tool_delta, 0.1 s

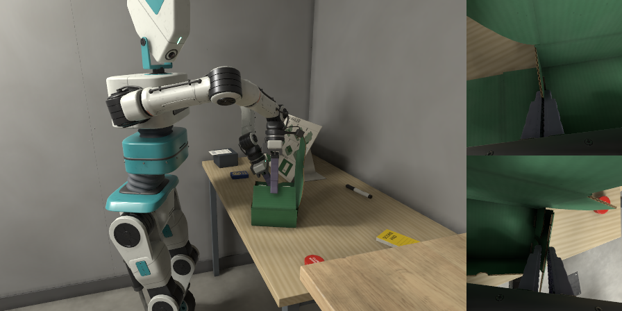R 131 424 973, -4 96 -28, -13 -29 -95, 13. L 173 542 1195, 46 88 -7, -14 0 -99, 2. Base. Camera 1342, -1 29 96, 100 2 0

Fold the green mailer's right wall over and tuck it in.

R502501502502499500507 L494498513501500500498 B500500500
